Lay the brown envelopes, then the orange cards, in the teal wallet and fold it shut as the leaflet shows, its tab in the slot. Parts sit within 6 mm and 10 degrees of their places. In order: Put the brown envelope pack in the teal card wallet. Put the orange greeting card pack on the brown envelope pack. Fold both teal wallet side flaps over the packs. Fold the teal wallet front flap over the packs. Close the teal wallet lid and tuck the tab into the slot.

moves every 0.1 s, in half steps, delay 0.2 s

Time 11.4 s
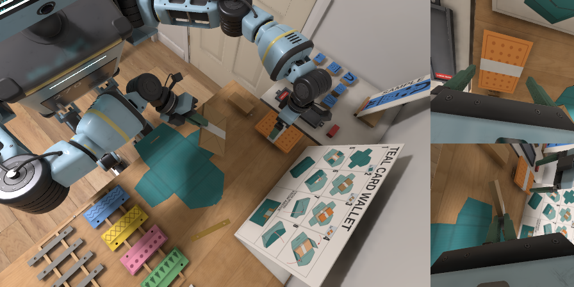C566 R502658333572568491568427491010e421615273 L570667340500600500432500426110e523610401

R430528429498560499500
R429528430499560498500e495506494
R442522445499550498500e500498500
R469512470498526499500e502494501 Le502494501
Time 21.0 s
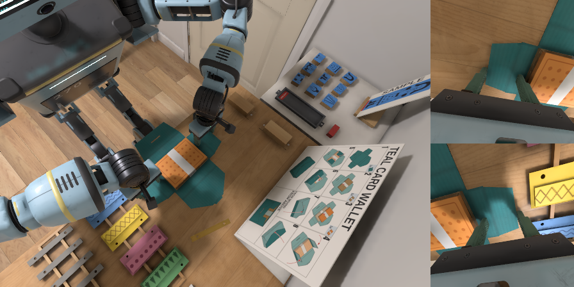C566 R460685289501600502432502427062e394612251 L503685336499600498433498426063e523607408

R503496503 L495496494
R503494503 L495494494498502501500
R503494503
hold
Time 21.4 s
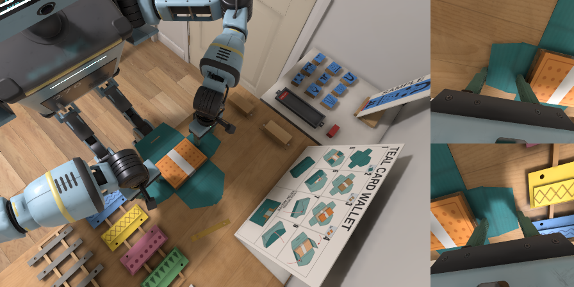C566 R460685289502600502432502427062e394612250 L503685336498600498433497426062e523607408

hold
R500498500 L500498500
R497498497 L505500504
R497502497 L503502503
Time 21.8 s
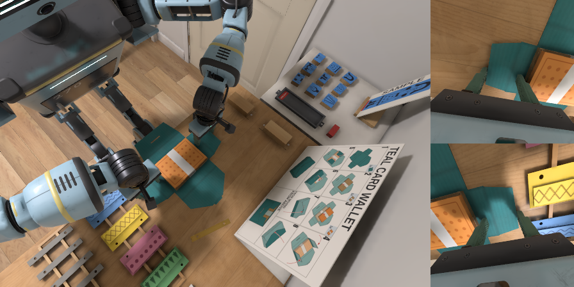C566 R460685289502600502432502427062e393612250 L503684336498600498432497426062e523607408

R499506498 L499506502
R503506503 L495504496
R506502506 L494502492
R506498508 L496500493
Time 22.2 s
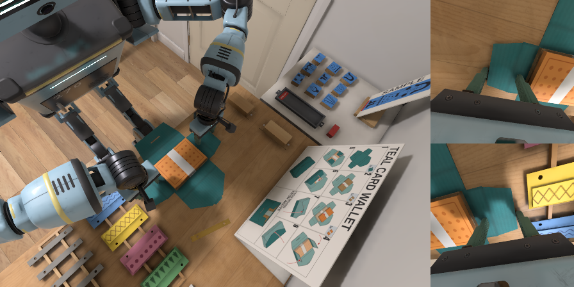C566 R460685288502600502432503426061e393612250 L504685336498600497432496427061e523608409

R505496506 L497498495
R505488506 L495490494
R504482507 L495482496
R504482514 L495480503
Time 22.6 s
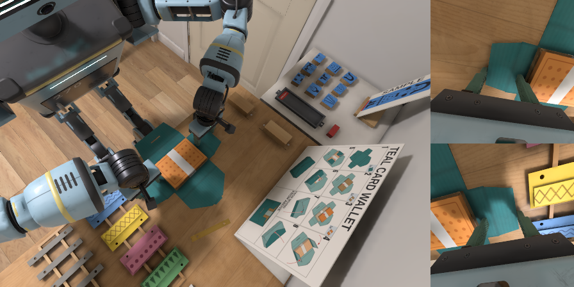C566 R460685289502600502432502427062e394612250 L503685336498600498432497426062e523608408

R506486523 L495484509e498488512
R505490531 L496492520e499488523
R504496535 L496498528e501498530
R505498533 L496498526
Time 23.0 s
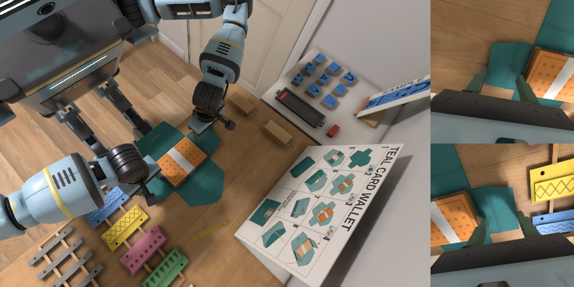C566 R460682291502600502432502427062e394611251 L503682337498600498432497426062e523606410

R505496526 L497496518
R505488518 L494488505
R508476515 L491478495
R514468517502500499500 L487468488
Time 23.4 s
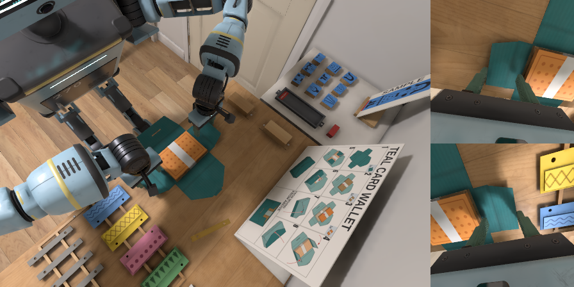C566 R461681297502600502432502427062e397610253 L503681342498600498432497427062e523605415

R517466520 L482466482
R522466523 L478466475
R519470520503500497493 L480470475497500503507
R494486498517500484500e459504475 L509484490485500516500
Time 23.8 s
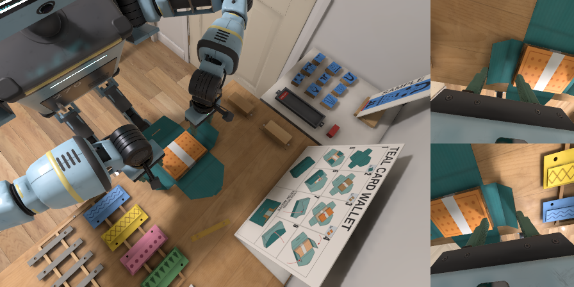C566 R463674300502600502432503427061e399607255 L500674340498600498432497427061e523603414

R465504471532500472488 L542500506470500529518e508538590
R450518460536500465500 L558512509462500535500e505550602
R450526466536500465495 L558514501463500533507e501554580
R464532481532500472500 L544520492469500526500
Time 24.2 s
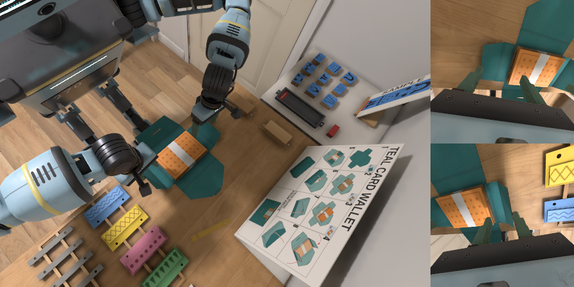C566 R460672298516597517434524429045e390608250 L504672338483597483434476429081e523606421

R481528492523500480500 L527518485477498520500
R494518498512500489500 L512512489488500511500
L504504495495500503500
hold
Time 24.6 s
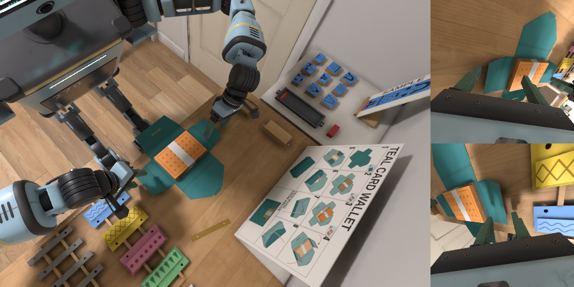C566 R454678295534587536441549436040e367620242 L512675336466587464441451436088e523615432

hold
R506506508 L494510492
R514510517500502500500 L488516484
R517508520 L487512481
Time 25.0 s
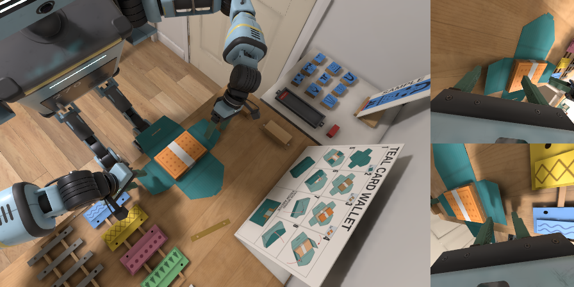C566 R454678295534586537441550436040e366621241 L512675336466586463441450437088e523616432

R517496520 L484500483500502500500
R520472523 L480470477
R525452527 L473442471500500500500e502470473
R532448533505500497500 L465440462e499466468
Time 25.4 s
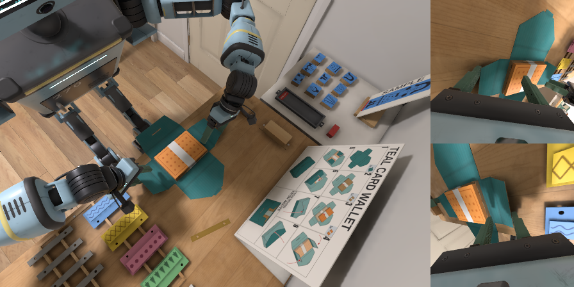C566 R458679299535587536441550437041e371622242 L509677332466587464441450437088e524617429

R536458538509500492500 L459456456e501476456
R540472541514500488500 L456476453e500482452
R540486541515500484500 L458490454e499486454
R533502535517500484500 L460508459e499496454
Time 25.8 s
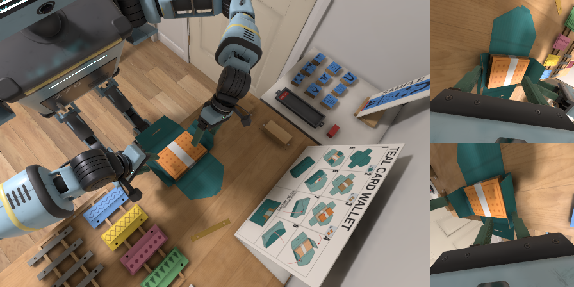C566 R465669307538584540443555439041e377618244 L501666323466587464441450437088e524611422

R529510530517500484500 L467516463e500502460
R521516521515500484500 L475522472e499504468
R512516514513500485500 L483522480
R506514508509500492500 L489516488
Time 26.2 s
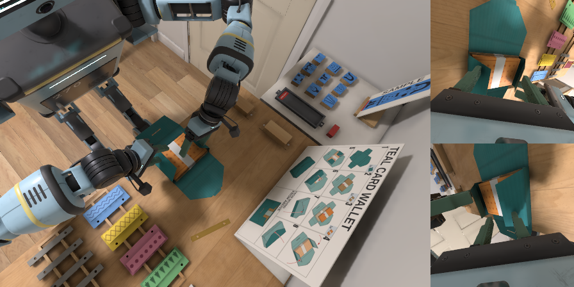C566 R472669314547573550450568447040e381623245 L493667315466587464441450437088e524609411

R505514506506500495500 L492516493502500499500
L492518493514500488500
L492522491527500475500
L492520491532500470500
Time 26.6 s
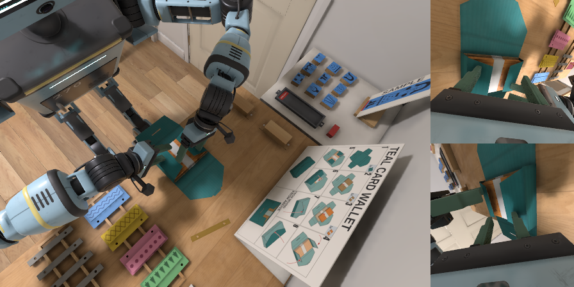C566 R473672316551567554454574451040e380629245 L490671312467588465440452436087e524610407

L494520494534500471500e469460417
L497520497532500472500e465464422
L499516498527500475500
L499512498518500482500
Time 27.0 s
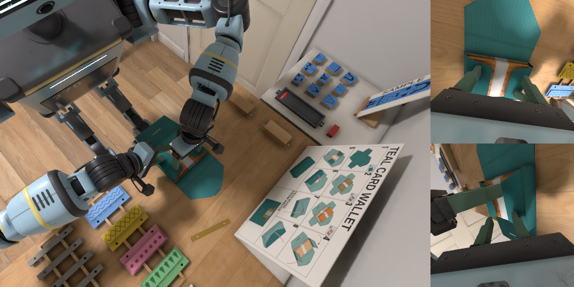C566 R473672316551567554454574451040e380630245 L489675311488599488433483428088e519603391

L500508500509500490500
R497490495
R490480491497498497493
R476486497486480485500 L500500500500500500500
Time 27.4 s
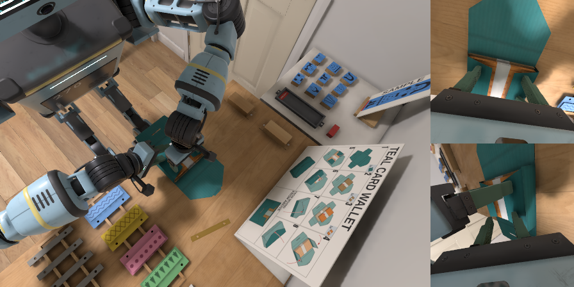C566 R473672316551567554454574451040e380630245 L489678311500600500432500427088e513599381

R465502504471460472487
R460510507464452466500e476500495
R460510509465452464493e475498494
R460508509465452464500
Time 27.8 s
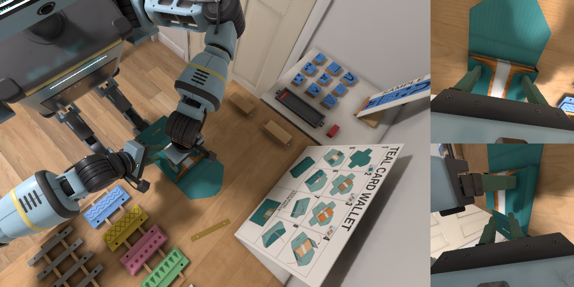C566 R468670315550568554476571434027e376629243 L489678311500600500432500427088e513599381

R460508509465452464494
R460510507464452466500
R460510507464452466495
R462510509465452464500e476496497
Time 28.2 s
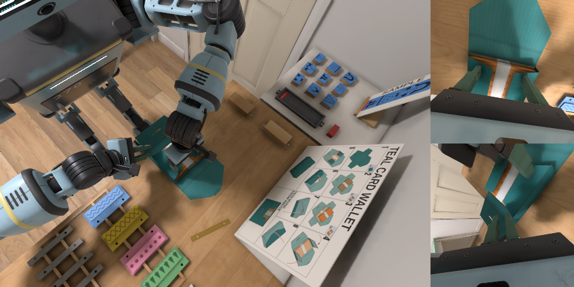C566 R459672317549568554521551417014e370629242 L489678311500600500432500427088e513599381

R460510509465450464493
R460508507463450464500
R463508505466456467500
R477506506479472481500
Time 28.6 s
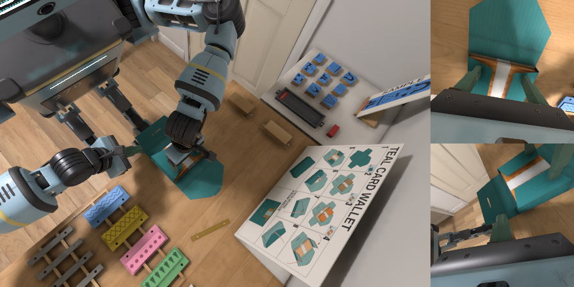C566 R450674318548570553560518422000e364629241 L489678311500600500432500427088e513599381

hold
hold
hold
R483514507500496500500 L501502502500500500511
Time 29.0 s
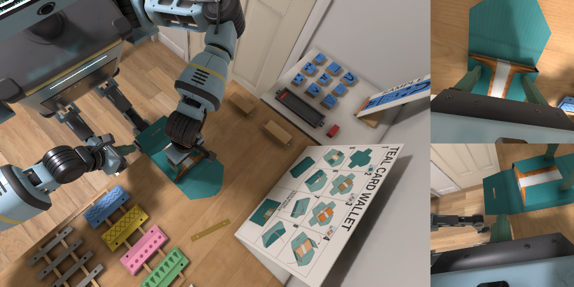C566 R446675319548571552574500433000e361629241 L489678311500600500432500427088e513599381

R468530515500492500500 L503502503
R473544515500494500500e487520500 L503502503
R484552510500496500500e497522503
R497554510
